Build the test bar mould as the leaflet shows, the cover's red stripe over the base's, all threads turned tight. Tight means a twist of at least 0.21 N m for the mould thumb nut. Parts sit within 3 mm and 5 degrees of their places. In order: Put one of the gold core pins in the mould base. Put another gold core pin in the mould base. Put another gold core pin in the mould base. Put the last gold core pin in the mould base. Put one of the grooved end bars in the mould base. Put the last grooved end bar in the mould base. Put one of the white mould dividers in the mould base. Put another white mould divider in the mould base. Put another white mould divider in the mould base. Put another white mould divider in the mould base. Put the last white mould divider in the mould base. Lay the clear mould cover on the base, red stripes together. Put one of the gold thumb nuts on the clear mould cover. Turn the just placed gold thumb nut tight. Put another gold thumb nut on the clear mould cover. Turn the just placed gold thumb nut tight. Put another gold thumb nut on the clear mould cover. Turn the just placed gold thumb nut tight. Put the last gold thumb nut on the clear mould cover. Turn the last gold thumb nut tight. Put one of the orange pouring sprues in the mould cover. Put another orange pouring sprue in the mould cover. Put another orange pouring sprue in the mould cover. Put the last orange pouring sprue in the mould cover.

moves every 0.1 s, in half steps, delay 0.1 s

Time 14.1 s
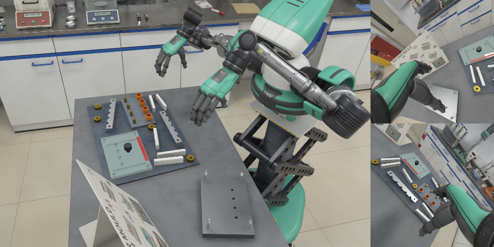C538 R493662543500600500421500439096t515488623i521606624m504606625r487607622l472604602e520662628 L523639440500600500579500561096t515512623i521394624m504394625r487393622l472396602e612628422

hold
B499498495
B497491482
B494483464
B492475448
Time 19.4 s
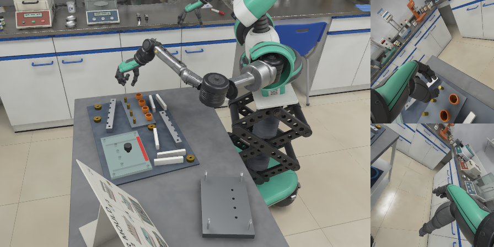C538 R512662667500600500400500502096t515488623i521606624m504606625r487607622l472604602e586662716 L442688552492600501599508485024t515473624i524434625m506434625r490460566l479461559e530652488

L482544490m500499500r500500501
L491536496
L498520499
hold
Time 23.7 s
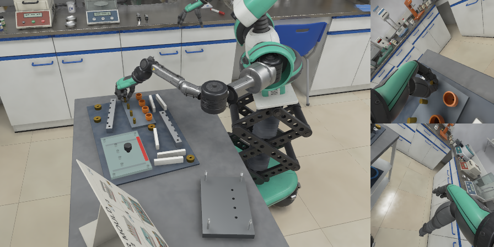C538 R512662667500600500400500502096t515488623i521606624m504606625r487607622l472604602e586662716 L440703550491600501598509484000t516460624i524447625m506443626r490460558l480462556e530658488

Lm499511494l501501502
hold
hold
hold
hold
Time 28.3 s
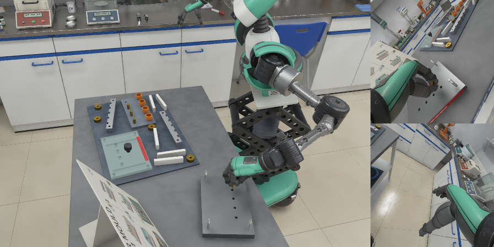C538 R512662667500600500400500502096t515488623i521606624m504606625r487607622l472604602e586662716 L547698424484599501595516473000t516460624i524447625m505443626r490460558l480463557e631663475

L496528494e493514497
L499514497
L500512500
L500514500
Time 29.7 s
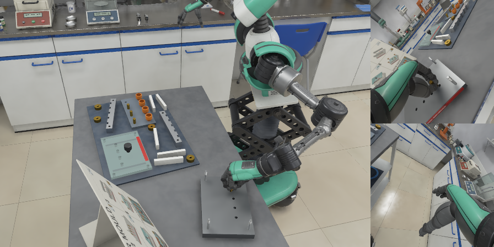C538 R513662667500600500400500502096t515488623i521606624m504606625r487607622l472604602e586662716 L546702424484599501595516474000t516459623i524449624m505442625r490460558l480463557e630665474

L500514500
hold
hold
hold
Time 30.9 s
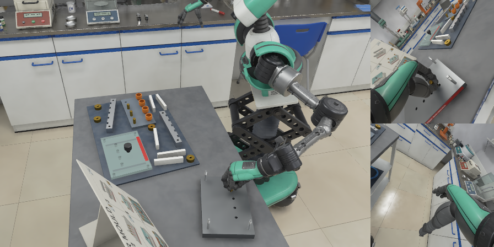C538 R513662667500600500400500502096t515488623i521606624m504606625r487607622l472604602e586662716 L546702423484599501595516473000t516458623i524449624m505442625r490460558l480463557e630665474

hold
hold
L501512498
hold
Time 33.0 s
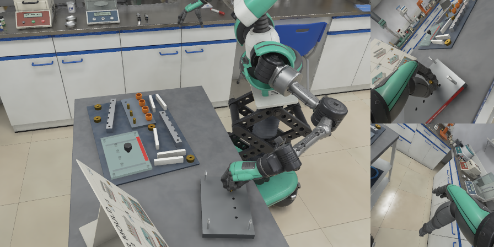C538 R513662667500600500400500502096t515488623i521606624m504606625r487607622l472604602e586662716 L546702423484599501595516473000t516458623i524449624m505441626r490460558l480463557e630665474

L503500503
L503502503
L503506503
L502510501
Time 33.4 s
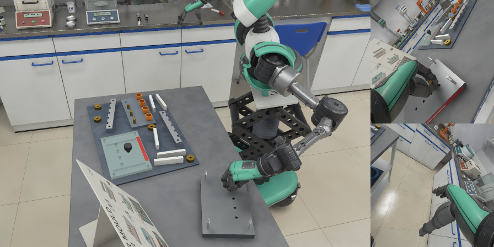C538 R513662667500600500400500502096t515488623i521606624m504606625r487607622l472604602e586662716 L546702424484599501595515473000t516458623i524449624m505441626r490460558l480463557e631665475

L500512500
hold
L501512498
hold
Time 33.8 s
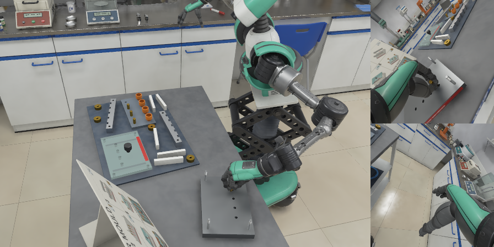C538 R513662668500600500400500502096t515488623i521606624m504606625r487607622l472604602e586662716 L546702424484599501595516473000t516458623i524449624m505441626r490460558l480463557e631665475

hold
L500506500
L501500498
L500498496
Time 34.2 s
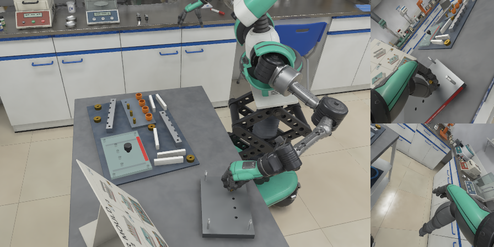C538 R513662667500600500400500502096t515488623i521606624m504606625r487607622l472604602e586662716 L546702424484599501595516473000t516458623i524449624m505441626r490460558l480463557e631665475

L500500496
L499502497
L501506498
L501510498
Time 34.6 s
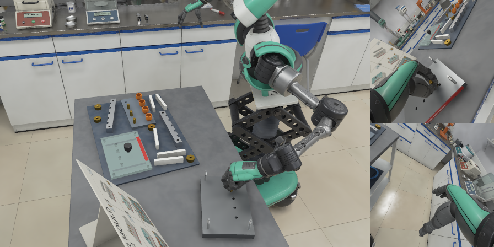C538 R513662667500600500400500502096t515488623i521606624m504606625r487607622l472604602e586662716 L546702423484599501595515473000t516458623i524449624m505441626r490460558l480463557e630665474

L501512498
hold
L499512497
hold
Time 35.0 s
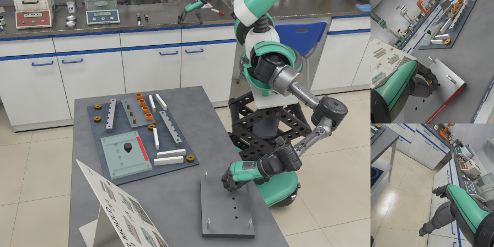C538 R513662668500600500400500502096t515488623i521606624m504606625r487607622l472604602e586662716 L546702423484599501595516473000t516457623i524449624m505441626r490460558l480463557e630665474

hold
Li499504498l500502501
L501508498
L501502498l500501501
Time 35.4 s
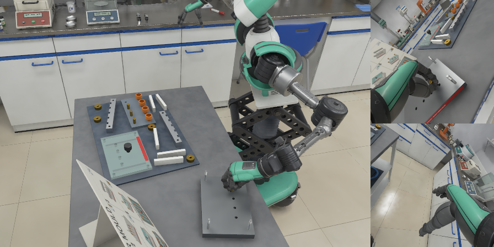C538 R513662668500600500400500502096t515488623i521606624m504606625r487607622l472604602e586662716 L546702423484599501595516473000t516457623i524449624m505441626r490460558l480464557e630665474

L500498500l501501501
L498498504
L498500506m500508497
L498504504
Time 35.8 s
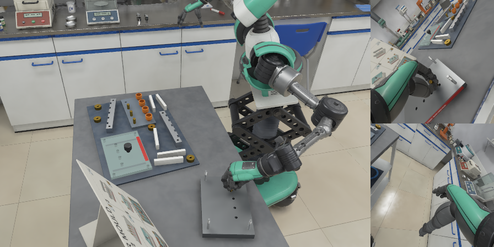C538 R512662667500600500400500502096t515488623i521606624m504606625r487607622l472604602e586662716 L546702423484599502595515473000t516457623i524449624m505441626r490460558l480465558e631665474

L499508502
L500512500
hold
L501512498
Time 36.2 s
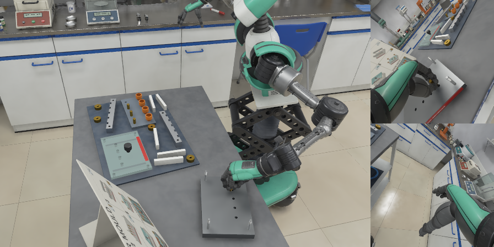C538 R513662667500600500400500502096t515488623i521606624m504606625r487607622l472604602e586662716 L546702424484599501595516474000t516456623i524449624m505440626r490460558l480465558e631665475

hold
hold
hold
L498502499
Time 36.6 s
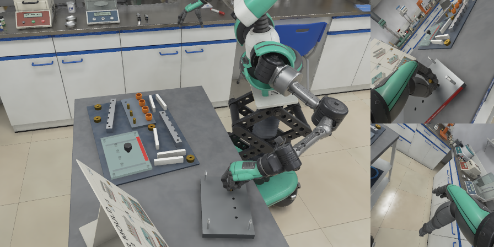C538 R513662667500600500400500502096t515488623i521606624m504606625r487607622l472604602e586662716 L546702424484599501595516473000t516456622i524448624m505440626r490460558l480465558e631665475

L498496499m500507497
L496496498
L495498496
L497500497
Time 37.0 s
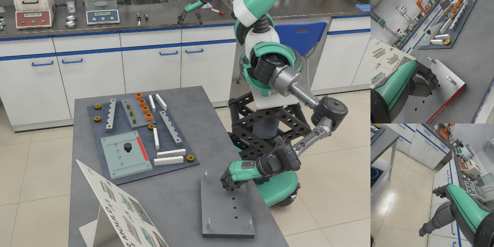C538 R512662667500600500400500502096t515488623i521606624m504606625r487607622l472604602e586662716 L546702423485599502595515473000t515451621i524449624m505442625r490460558l480465558e630665474

L498504499i498505498m500502499
L500508500i498506498
L500508500i498506497
L500506500i498507497
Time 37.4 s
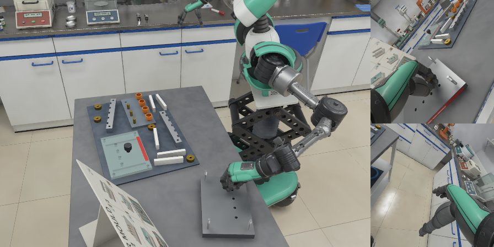C538 R513662667500600500400500502096t515488623i521606624m504606625r487607622l472604602e586662716 L545703423484599501595515473000t514450620i524449624m504442625r490460558l480465558e630665474

L500504500
Lm500502500
Li497507497m500501500
hold
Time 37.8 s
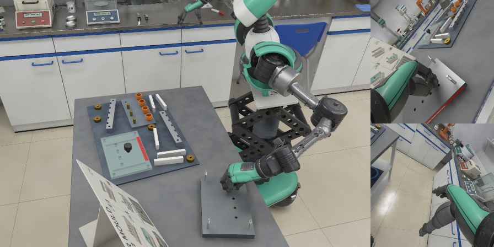C538 R512662667500600500400500502096t515488623i521606624m504606625r487607622l472604602e586662716 L545703423484599501595515473000t514449620i524449624m504442626r490460558l480465558e630665474

hold
Li498508497
L500502500i498508496m501501500
Lm501500500
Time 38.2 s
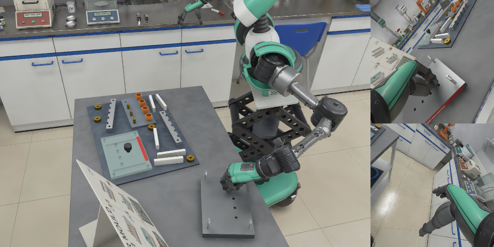C538 R512662667500600500400500502096t515488623i521606624m504606625r487607622l472604602e586662716 L545703423484599501595515473000t513449620i524450624m504442626r490460558l480465558e630665474

hold
Li498506497
Lm500501500
hold
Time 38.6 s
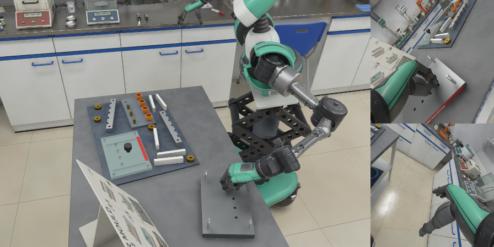C538 R512662667500600500400500502096t515488623i521606624m504606625r487607622l472604602e586662716 L545704423484599501595515473000t513449620i524451623m505441626r490460558l480465558e630665474

L498498499
L498492499i498506498
L500488500i499503499m500507497
L500484500
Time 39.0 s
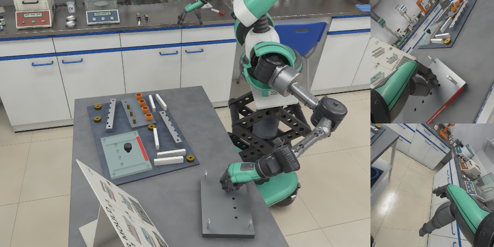C538 R512662667500600500400500502096t515488623i521606624m504606625r487607622l472604602e586662716 L545702423485599502595515473000t514448620i524450623m505442626r490460558l480465558e630665474

L500486500
L500492500m501504498
Li498504498
Lm500505498
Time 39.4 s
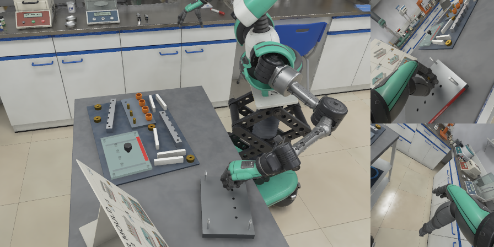C538 R512662667500600500400500502096t515488623i521606624m504606625r487607622l472604602e586662716 L545701423485599502595515473000t514448620i525450624m505443626r490460558l480465558e630664474

Lm500505498
L498498499
L485492500i498505498
L467486501501498498500
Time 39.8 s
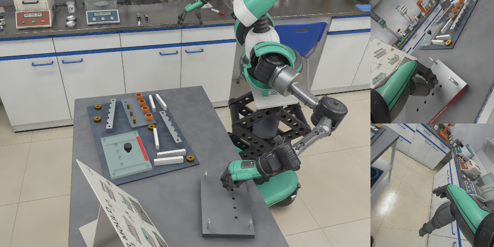C538 R513662667500600500400500502096t515488623i521606624m504606625r487607622l472604602e586662716 L544700423484599502595515473000t514448620i524450623m505443626r490460558l480465558e629664473

L445488501502496496500
L428492500502494496500
L410498501501494498500
L399502502499492497500
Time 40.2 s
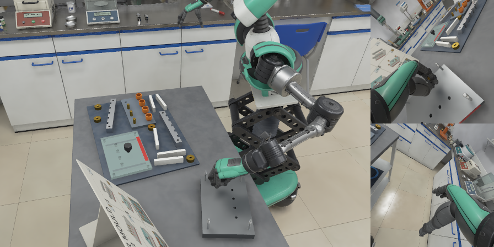C538 R512662667500600500400500502096t515488623i521606624m504606625r487607622l472604602e586662716 L531699423487599502596513477000t514448620i524450624m505442626r490460558l480465558e621661468

L394506503500492496500
L395510501500492496500
L395514501499492497500
L400516501499492497500i498506498
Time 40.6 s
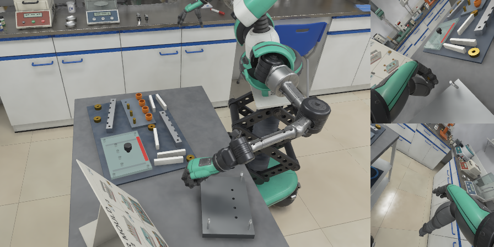C538 R512662667500600500400500502096t515488623i521606624m504606625r487607622l472604602e586662716 L510701424490599502598510482000t514448620i524450624m505442626r490460558l480465558e606657462

L415518501499492497500m500504499
L435520500
L461526499500496500500i498505497
L481526498
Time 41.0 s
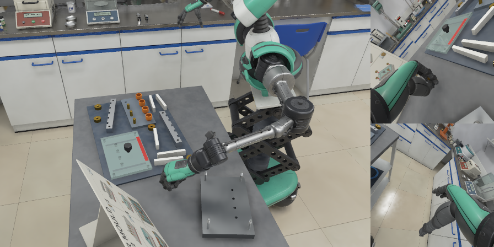C538 R512662667500600500400500502096t515488623i521606624m504606625r487607622l472604602e586662716 L496705424492600502599509486000t513448620i524451624m505442626r490460558l480465558e594656460

L496518500
L500506500
hold
hold
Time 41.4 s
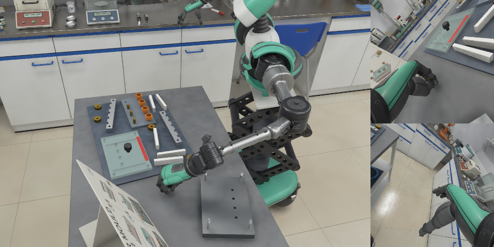C538 R512662667500600500400500502096t515488623i521606624m504606625r487607622l472604602e586662716 L495707424491600502599509486000t513448620i524451623m505442626r490460558l480465558e594656460

L501502498
L501506498
L501508498
L500506500
L500504500
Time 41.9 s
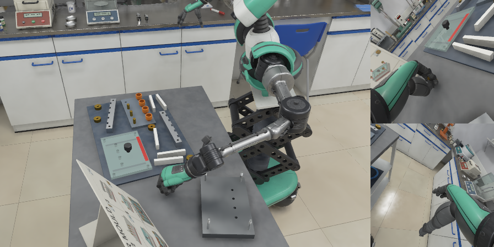C538 R512662667500600500400500502096t515488623i521606624m504606625r487607622l472604602e586662716 L495709424491600502599509486000t513448620i524451623m505442626r490460558l480465558e593656460

hold
hold
Lt502497498i499502499m500502499
Lt501500500i500500501m500501500
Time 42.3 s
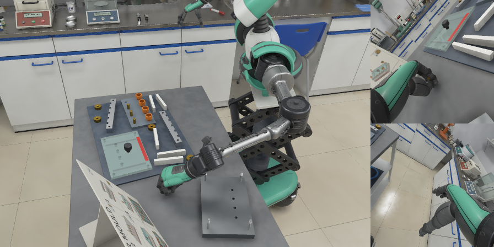C538 R512662667500600500400500502096t515488623i521606624m504606625r487607622l472604602e586662716 L495709424491600502599509486000t513448619i524451623m505442626r490460558l480465558e593656460

Lt500501500i501499500m500499500
Lt500502500i501498500m500498500
Lt500503500i500497500m500497500
Lt500504500i501497500m500497500
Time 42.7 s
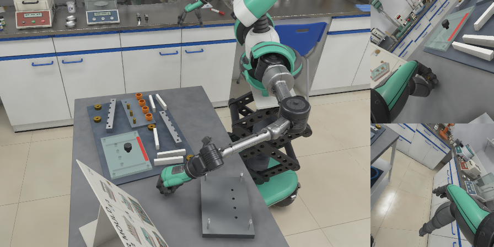C538 R512662667500600500400500502096t515488623i521606624m504606625r487607622l472604602e586662716 L495709424491600502599509486000t513450619i524448624m504440627r490460558l480465558e593656460

Lt501514503i502489501m500492499r500500502l500499500
Lt502522505i500482501m501487499r500500504l499497501
Lt502525504i498476500m502482498
Lt501519502i497480500m502486498l500498501
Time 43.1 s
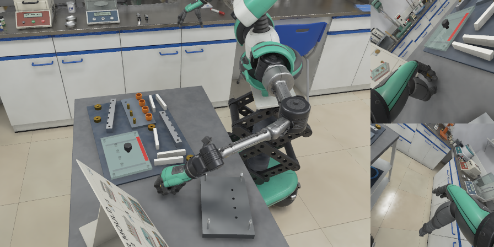C538 R512662667500600500400500502096t515488623i521606624m504606625r487607622l472604602e586662716 L495709424491600502599509486021t514467623i525434624m505428626r490460561l479463559e593656460

Li497485500m502491499r500500502l500498500
Li497491500m503498499l500499500
Li497495500m503502500r500500502
Lt501501500i497498500m503505500r500500502
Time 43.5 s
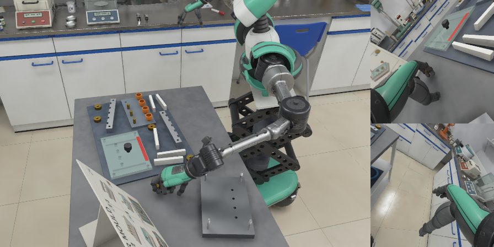C538 R512662667500600500400500502096t515488623i521606624m504606625r487607622l472604602e586662716 L495709424491600502599509486051t514482624i524418624m505414624r490460564l478461559e593656460

Li497500500m503507500r500500502
Li497501501m503509500r500500502
Li497501501m503510500
Li497500501m504510500
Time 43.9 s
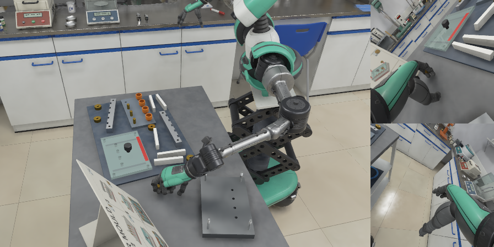C538 R512662667500600500400500502096t515488623i521606624m504606625r487607622l472604602e586662716 L495709424491600502599509486048t515482624i524421625m505417625r490460566l478461559e593656460

Li497499500m504509499
Li497498500m504509499
hold
Lm504509499
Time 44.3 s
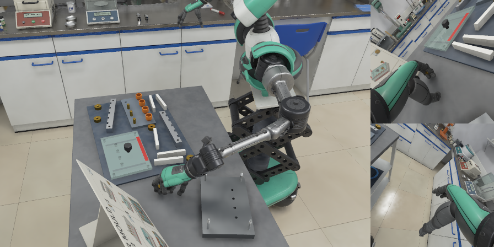C538 R512662667500600500400500502096t515488623i521606624m504606625r487607622l472604602e586662716 L495709424491600502599509486044t515482624i524425625m505420626r490460566l478461559e593656460

hold
Li497501500m500493500
Li498500500m500491501
Lm501491501
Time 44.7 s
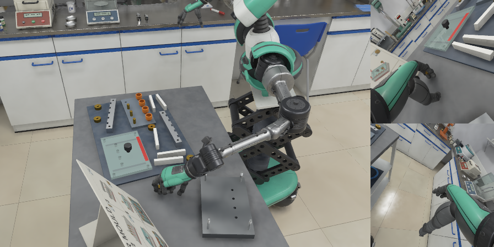C538 R512662667500600500400500502096t515488623i521606624m504606625r487607622l472604602e586662716 L495709424491600502599509486047t515482624i523427625m505414626r490460566l478461559e593656460

Lm503491500
Lm503491500
Lm503491499
Lm501491499
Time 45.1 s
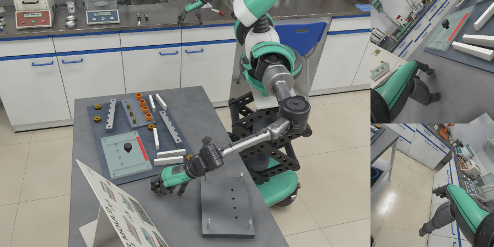C538 R512662667500600500400500502096t515488623i521606624m504606625r487607622l472604602e586662716 L495709424491600502599509486053t515482624i522426625m508402626r490460566l478461559e593656460

Lm498491499
Lm497494499
Lm497497500
Lm498500500
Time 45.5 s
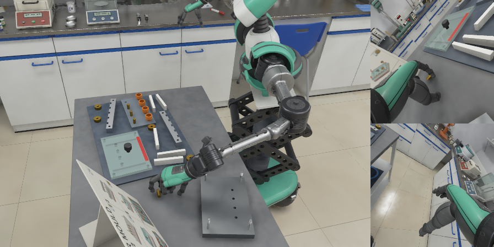C538 R512662667500600500400500502096t515488623i521606624m504606625r487607622l472604602e586662716 L495709424491600502599509486058t515482624i522426625m506394625r490460566l478461559e593656460

hold
hold
L502486501
L502474501
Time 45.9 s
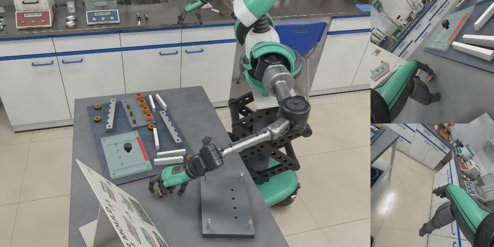C538 R512662667500600500400500502096t515488623i521606624m504606625r487607622l472604602e586662716 L495708424491600502599509486057t515482624i522426625m505394625r490460566l478461559e594656460

L500466500
L500466500
L500478500
hold
